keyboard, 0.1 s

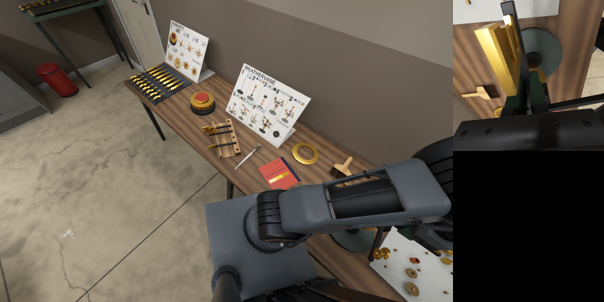R 574 579 64, 0 100 1, -69 1 -72, 9. Base. Camera 786, 0 84 54, 100 0 0

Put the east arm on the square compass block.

> z17
